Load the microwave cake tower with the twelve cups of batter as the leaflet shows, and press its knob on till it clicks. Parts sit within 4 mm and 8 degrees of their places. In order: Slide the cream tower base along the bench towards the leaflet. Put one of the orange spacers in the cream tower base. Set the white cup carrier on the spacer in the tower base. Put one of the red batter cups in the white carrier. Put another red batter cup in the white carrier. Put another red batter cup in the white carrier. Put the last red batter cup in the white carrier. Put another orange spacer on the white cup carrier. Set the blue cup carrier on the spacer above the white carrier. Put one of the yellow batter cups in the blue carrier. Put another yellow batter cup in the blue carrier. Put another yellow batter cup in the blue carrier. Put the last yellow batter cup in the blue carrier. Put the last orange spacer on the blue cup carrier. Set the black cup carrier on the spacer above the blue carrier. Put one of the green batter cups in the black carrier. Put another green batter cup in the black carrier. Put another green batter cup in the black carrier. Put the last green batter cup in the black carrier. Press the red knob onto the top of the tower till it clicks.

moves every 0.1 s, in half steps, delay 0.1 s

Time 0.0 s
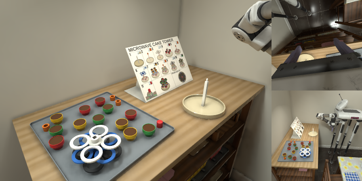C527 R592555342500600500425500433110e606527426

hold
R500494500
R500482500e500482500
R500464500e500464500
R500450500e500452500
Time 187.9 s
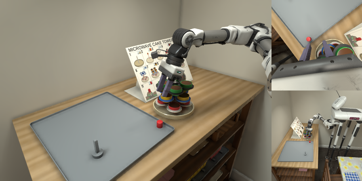C527 R523590409468594487463500593040e629540447

R487578433507450487500
R491558453506466494500
R494536474502480496500
R499518492
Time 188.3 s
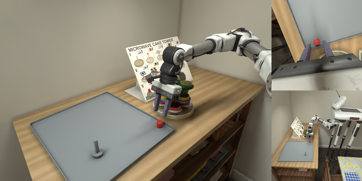C527 R521604398479596484437500577040e613544450

R500508498500496500500
R500502498
hold
R500500500
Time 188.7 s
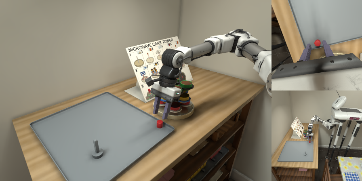C527 R521605397480597483434500575040e612545450

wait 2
R500514500
R500528500
R500540500
R500542502
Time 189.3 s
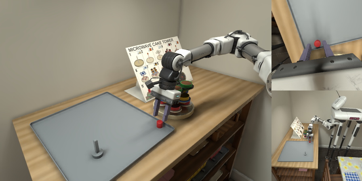C527 R521609397480597483434500575040e612547450

R500538502
R502530500500500500477
R502520498
R500510500
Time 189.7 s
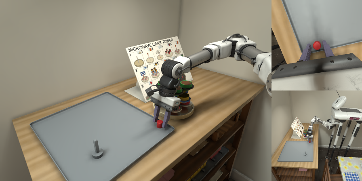C527 R521616397480597483434500575040e611550450

hold
hold
hold
hold
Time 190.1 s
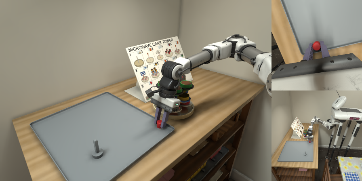C527 R521617397480597483434500575025e611551450

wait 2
R500486500
R500468502e500490498
R502438506500502500500e508478497
R507414510500504500500
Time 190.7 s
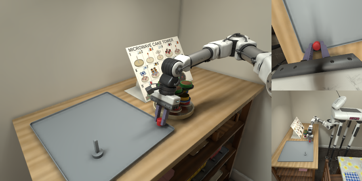C527 R521613397480597483434500576025e612550450

R513398517500508500500
R520392529500512500500
R529398544500518500500
R540406555500522500500
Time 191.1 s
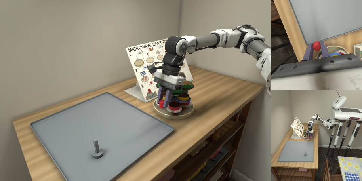C527 R524592402479596484440500580025e617541449

R549422567500526498500
R556434578500530498500
R562450586500534500500
R566462590500536500500
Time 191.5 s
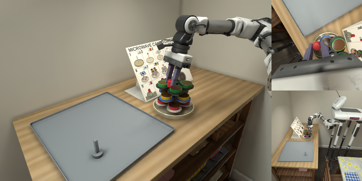C527 R534577416477597489456500590025e632534445

R564478588500536500500
R558496580500532498500
R538512552500522498500
R518520525
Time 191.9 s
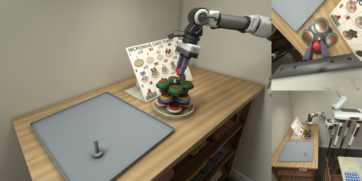C527 R546573432475597494478500598025e649535438

R505518508502504500500
hold
R500504502
hold
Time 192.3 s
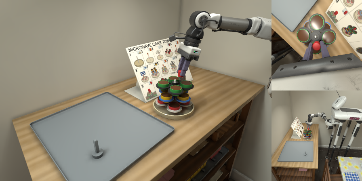C527 R548576434475597495481500598025e651536437

hold
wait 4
R492502497
R482506495
R474508494
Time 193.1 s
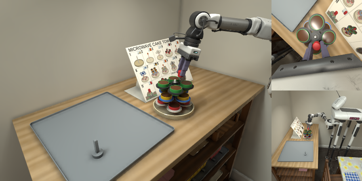C527 R547576434475597495481500598025e651536437

R474510494
R480508495
R486506497
R492508499
